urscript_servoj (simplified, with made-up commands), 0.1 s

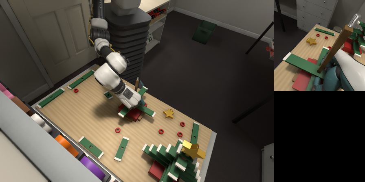R joints 39 21 68 50 -84 -21, 583 -297 91, -18 31 -94, 92 39 -5, 22, tips 17 21 107, 17 73 108, 7 44 70, -10 40 61, -21 39 56. Torso joints 363. Base. Camera 876 -555 637, -48 43 -77, 56 82 11
servoj([0.6838, 0.3730, 1.1816, 0.8695, -1.4654, -0.3655])
rq_move(196)
set_thumb([0.017, 0.021, 0.107])
set_index([0.017, 0.073, 0.108])
set_middle([0.007, 0.044, 0.070])
set_ring([-0.010, 0.040, 0.061])
set_little([-0.021, 0.039, 0.056])
set_torso([0.363])
set_base([0.000, 0.000, 0.0000])

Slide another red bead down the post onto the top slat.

servoj([0.6853, 0.3742, 1.1785, 0.8709, -1.4651, -0.3673])
rq_move(197)
set_index([0.017, 0.072, 0.107])
set_middle([0.007, 0.044, 0.073])
set_ring([-0.010, 0.040, 0.064])
set_little([-0.021, 0.039, 0.058])
set_base([0.000, 0.000, 0.0001])
